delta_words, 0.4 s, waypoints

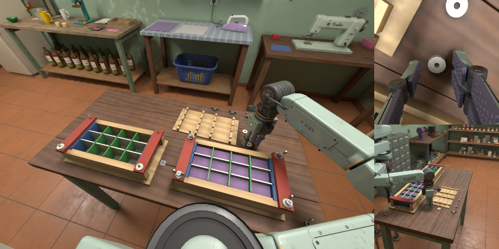R 273 515 377, 0 100 0, 97 0 26, 39. Base. Camera 547, 0 74 68, 100 0 0

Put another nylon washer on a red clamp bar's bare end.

R down 11 tipaway 0 B500500500
